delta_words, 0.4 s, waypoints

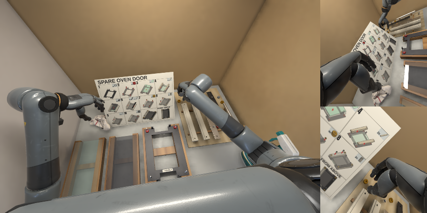R 137 578 482, 1 100 -1, -31 1 95, 26, tips 16 25 124, 25 68 125, 6 68 125, -13 40 66. L -295 468 289, 0 100 1, -60 1 -80, 45, tips 17 -16 124, 26 -78 124, 6 -78 124, -15 -78 121. Base. Camera 675, 0 82 57, 100 0 0

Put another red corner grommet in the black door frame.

R right 26 down 27 away 89 ccw 5 open 1t500500500i500500500m500500500r500500500 L away 1 tipaway 0i500500500m500500500r500500500 B500500500
